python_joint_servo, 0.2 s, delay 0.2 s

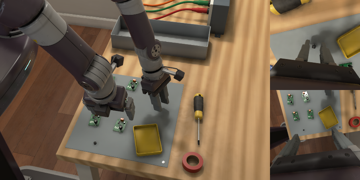R joints -22 17 41 92 40 28 76, 408 21 197, 2 33 -94, 100 0 2, 94. L joints 7 49 37 75 51 9 100, 509 216 35, 23 -10 -97, -39 -92 0, 32. Torso joints 795. Camera 621 -531 890, -18 67 -72, 97 24 -2
right.servo_j([-0.377, 0.299, 0.709, 1.602, 0.703, 0.482, 1.321])
right.gripper.move(0.094)
left.servo_j([0.122, 0.849, 0.652, 1.316, 0.883, 0.164, 1.751])
left.gripper.move(0.032)
torso.move(0.795)

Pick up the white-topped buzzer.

left.servo_j([0.117, 0.877, 0.661, 1.277, 0.908, 0.158, 1.755])
